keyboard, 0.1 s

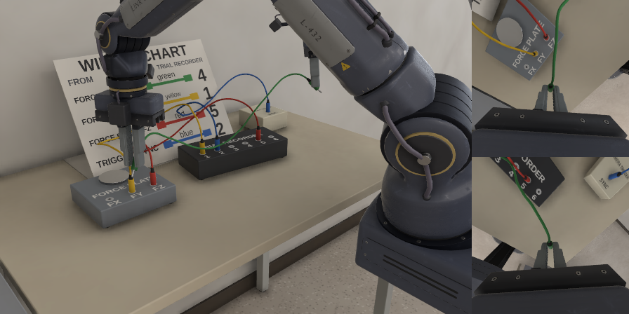R 194 293 1130, 11 99 -1, 11 0 99, 10. L -187 342 772, -1 100 -4, 96 0 -29, 10. Base. Camera 488, 0 40 92, 100 1 0

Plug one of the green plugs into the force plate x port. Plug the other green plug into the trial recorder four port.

R> a10 r5 s5 e3 j3 x10 L> a7 r4 s1 i3 q3 l1 x10
